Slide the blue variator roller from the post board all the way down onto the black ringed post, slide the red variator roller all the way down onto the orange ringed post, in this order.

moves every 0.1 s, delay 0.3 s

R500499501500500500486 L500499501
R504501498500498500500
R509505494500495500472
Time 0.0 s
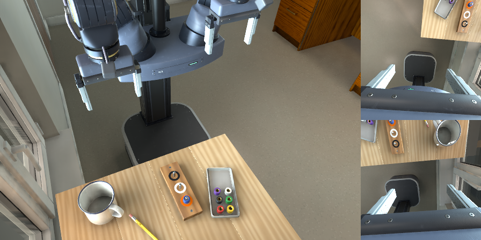C548 R467611365500600500409500459110e437529434 L539596402500600500409500459110e553527479

R518511487500493500500
R526516480500493500460
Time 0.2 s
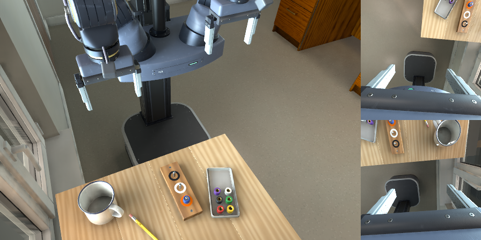C548 R467611365500600500409500459110e437529434 L539596402500600500409500459110e553527479

R533521474500492500467
R536524471499492500468
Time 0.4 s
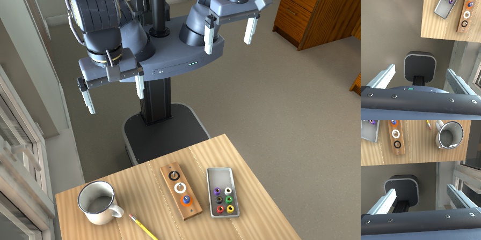C548 R469613363500600500411500455107e439529432 L539596402500600500409500459110e553527478

R538527470499492500500
R538527470499493500482
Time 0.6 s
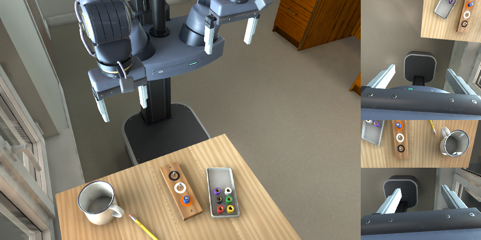C548 R475617359500600501413500451079e443531427 L539596402500600500409500459110e553527478

R536528471499493500500
R536530471499492499492
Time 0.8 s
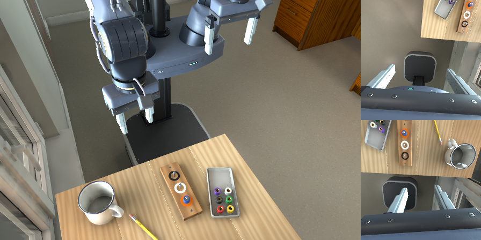C548 R483622352500600500416500445054e449535420 L539596402500600500409500459110e553527478

R534532473499492499500
R533534474499493500500
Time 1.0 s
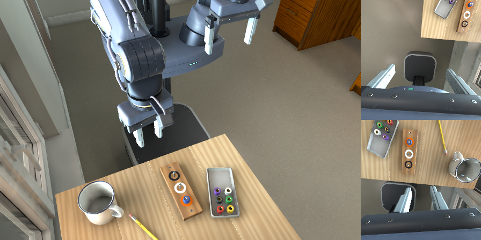C548 R490628346499600500419500441039e455541413 L539596402500600500409500459110e553527479

R531537476500493500500
R526539479500493500500
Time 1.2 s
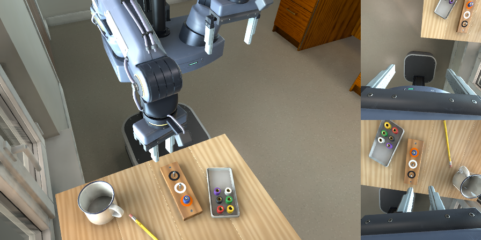C548 R498635340500600500423500437032e461548406 L539596402500600500409500459110e553527479

R519537484499492499500
R511530491499492499500
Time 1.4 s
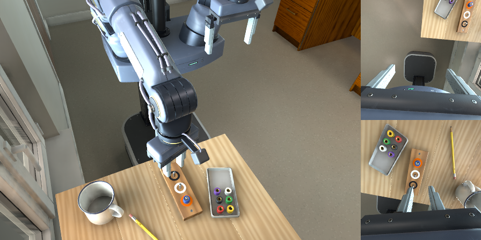C548 R505642334499600500426500433032e467557401 L539596402500600500409500459110e553527479

R505519496499494499500
R502511499499496500500
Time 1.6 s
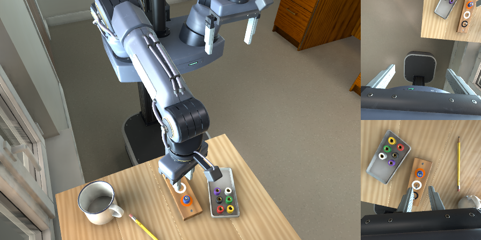C548 R510651330499600501430500429032e472567396 L539596402500600500409500459110e553527479

R500504500
hold
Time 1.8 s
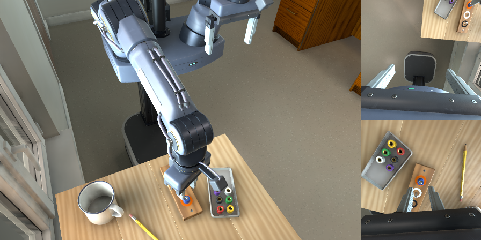C548 R511656328500600501434501425032e475573394 L539596402500600500409500459110e553527479

hold
hold
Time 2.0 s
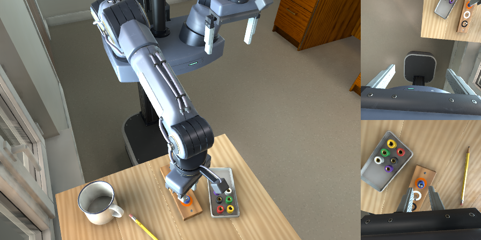C548 R512658328500600500435500424032e475575393 L539596402500600500409500459110e553527479

hold
R500499502
R500498503
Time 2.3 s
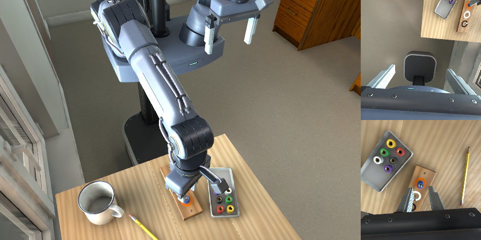C548 R512658328500600500435500424032e475575393 L539596402500600500409500459110e553527479

hold
hold
hold
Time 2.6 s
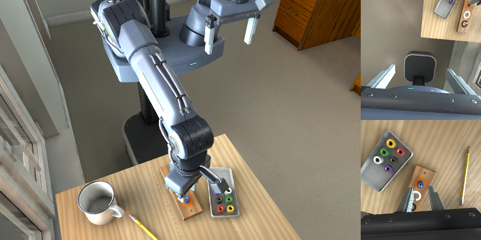C548 R512658328500600500435500424032e475575393 L539596402500600500409500459110e553527479

R500511501500499500500
R500522501
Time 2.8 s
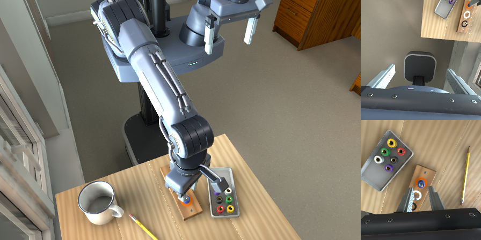C548 R512658328500600500435500424032e475574393 L539596402500600500409500459110e553527479

R499524501
R499516500
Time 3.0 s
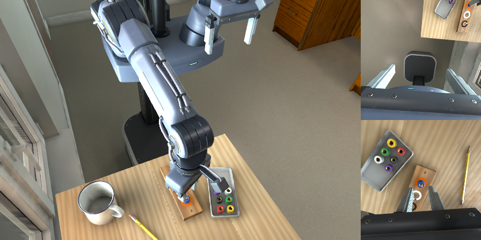C548 R512658328500600500435500424032e475574393 L539596402500600500409500459110e553527479

R500509501
R500505501500500500468
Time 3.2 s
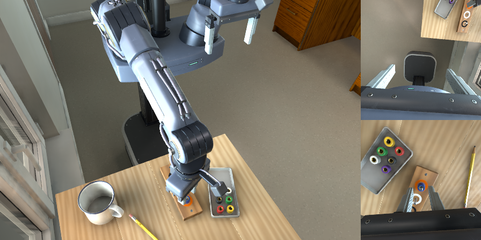C548 R512664328500600500436500423032e475577392 L539596402500600500409500459110e553527479

hold
R500500501
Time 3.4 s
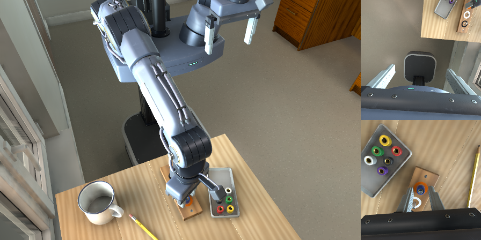C548 R512667328500600500436500423032e476579392 L539596402500600500409500459110e553527479

hold
hold
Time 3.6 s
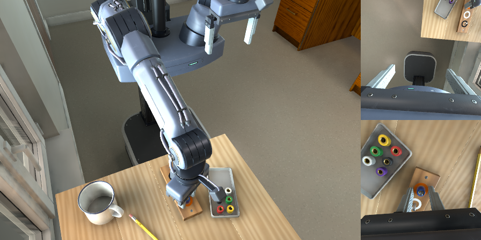C548 R512668328500600500436500423032e476580392 L539596402500600500409500459110e553527479

hold
hold
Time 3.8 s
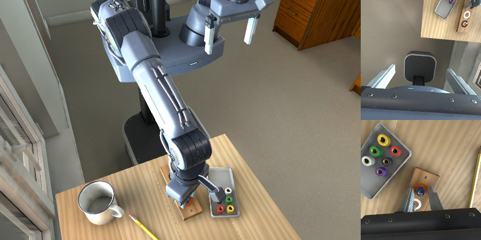C548 R512668328500600500436500423022e476580392 L539596402500600500409500459110e553527479

hold
R499494501
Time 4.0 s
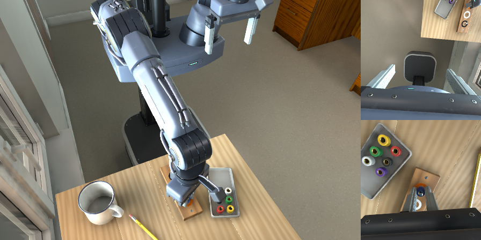C548 R512668328500600500436500423017e476580392 L539596402500600500409500459110e553527479

R499488501
R500480501
R499476503
R496478511
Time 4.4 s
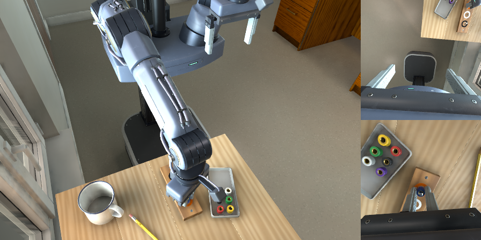C548 R512668328500600500436500423017e476580392 L539596402500600500409500459110e553527479

R491484521
R485491533
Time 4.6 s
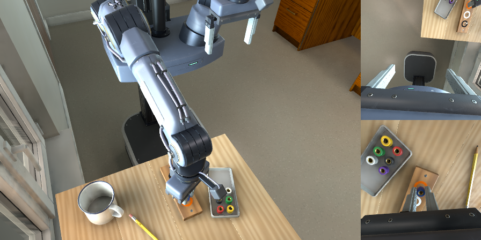C548 R512664328500600500436500423017e475578392 L539596402500600500409500459110e553527479

R482495540
R484500536
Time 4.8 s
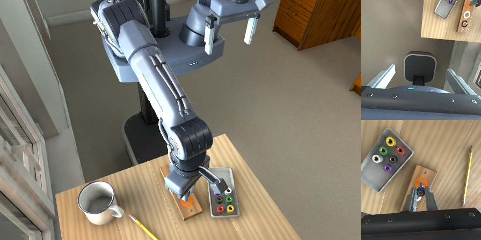C548 R511659329500600500436500423017e474573394 L539596402500600500409500459110e553527479

R489503526
R494504516
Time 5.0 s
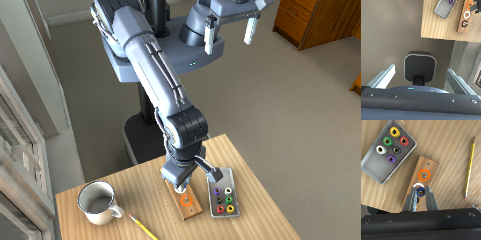C548 R508657336500600500436500423017e471565397 L539596402500600500409500459110e553527479

R497502507
R499500502
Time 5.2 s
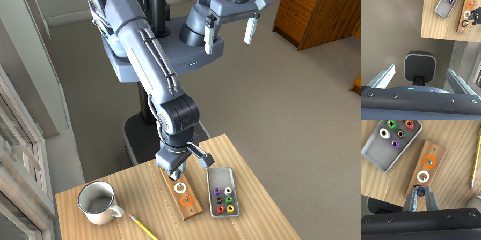C548 R505657343500600500436500423017e468558400 L539596402500600500409500459110e553527479

hold
hold
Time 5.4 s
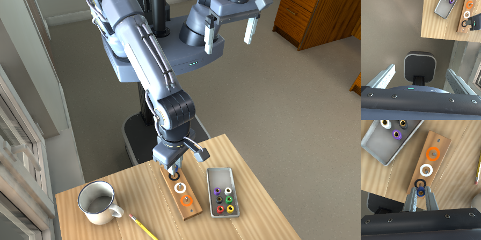C548 R503658347500600500436500423017e467556401 L539596402500600500409500459110e553527479

R500505501
R500509502
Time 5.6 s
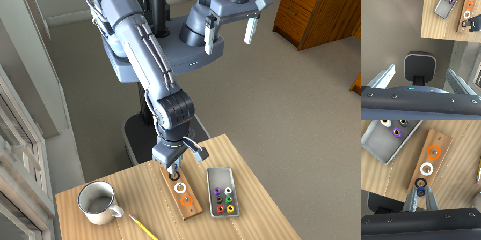C548 R503659347500600500436500423017e467556401 L539596402500600500409500459110e553527479

R500510502
R500507501
R500507501
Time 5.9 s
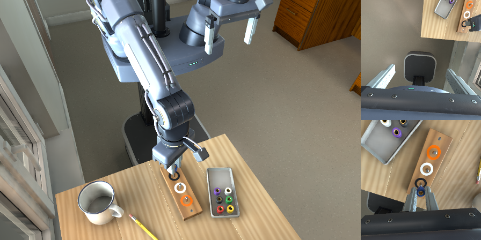C548 R503659347500600500436500423017e467556401 L539596402500600500409500459110e553527479

R500506501
R500507501
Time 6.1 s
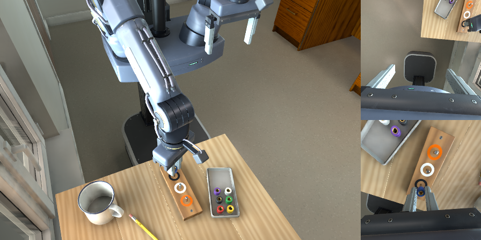C548 R503662347500600500436500423017e467557400 L539596402500600500409500459110e553527479

R500508501
R500509501
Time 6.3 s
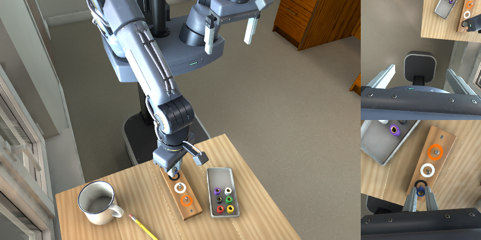C548 R503663347500600500436500423017e467558400 L539596402500600500409500459110e553527479

R500507501
R500504501
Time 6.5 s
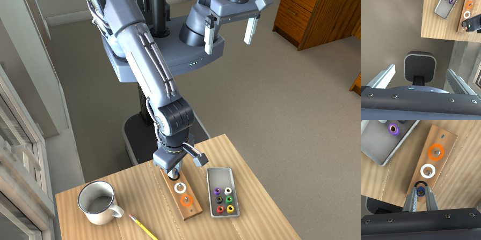C548 R503665347500600500436500423017e468559399 L539596402500600500409500459110e553527479

R500502501
hold
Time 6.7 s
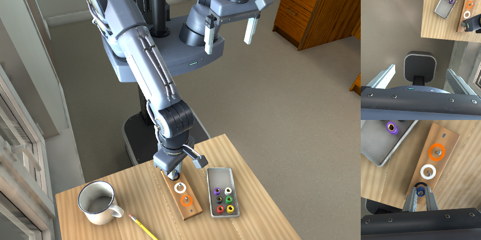C548 R503667347500600500436500423017e468560399 L539596402500600500409500459110e553527479

hold
R500500501500500500510
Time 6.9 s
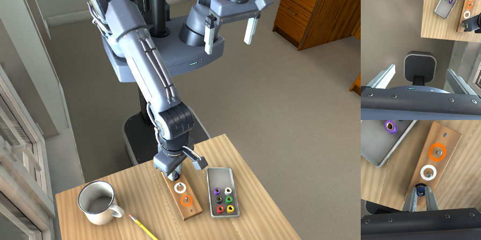C548 R503668347500600500436500423017e468561398 L539596402500600500409500459110e553527479

R500500501500500500509
hold
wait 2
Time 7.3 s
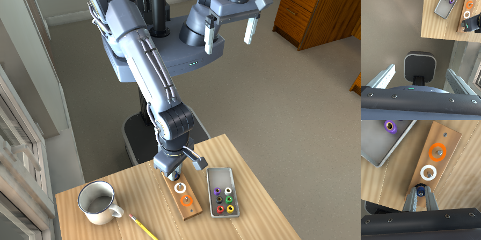C548 R503668347500600500436500423017e468561398 L539596402500600500409500459110e553527479

hold
hold
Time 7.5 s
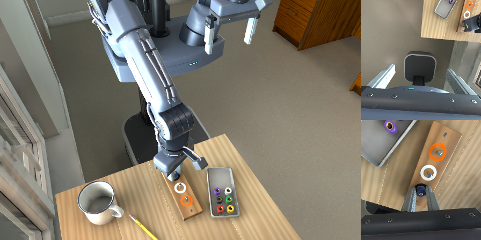C548 R503668347500600500436500423027e468561398 L539596402500600500409500459110e553527479

hold
R499494501
R499488501
R500482501
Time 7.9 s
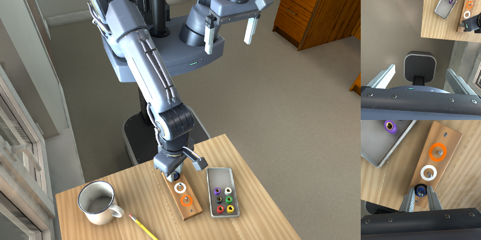C548 R503668347500600500436500423026e468561398 L539596402500600500409500459110e553527479

R502479500499500499500
R508481494497500497500
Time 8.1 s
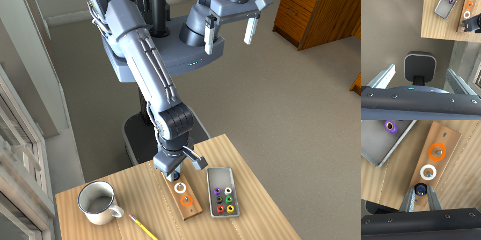C548 R503667347500600500436500423026e468561398 L539596402500600500409500459110e553527479

R517487487495500494500
R528492479494500492500
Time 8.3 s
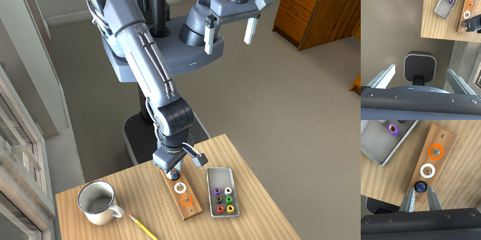C548 R503663347500600500436500423026e468559399 L539596402500600500409500459110e553527479

R534495473494500492500
R539497470493500492500
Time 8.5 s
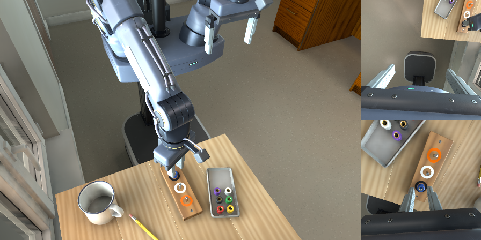C548 R505660345503600498436500423026e467557401 L539596402500600500409500459110e553527479

R538499470493500492500
R538500471493500492500
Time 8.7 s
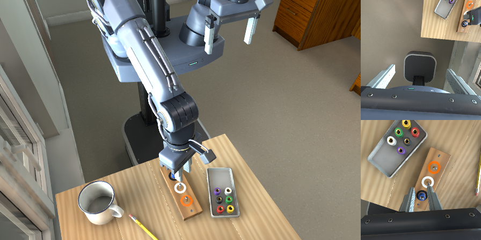C548 R512658341509599493436501423026e467558400 L539596402500600500409500459110e553527479

R536501472493500492500
R529502477493500492500
